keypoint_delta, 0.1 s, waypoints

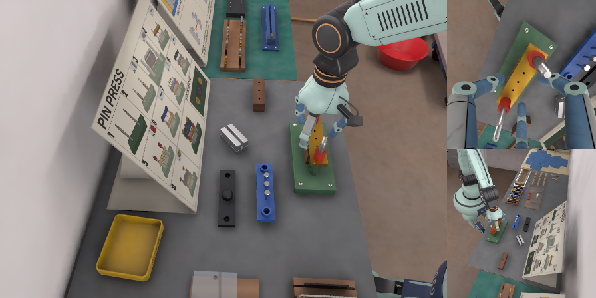R 198 594 530, 1 100 0, -100 1 5, 66, tips 0 -41 146, 35 20 146, -35 21 147. Base. Camera 689, 0 78 63, 100 0 0

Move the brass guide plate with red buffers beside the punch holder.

R500518500492500500508500500t500506500i495497500m505496500 B499500500
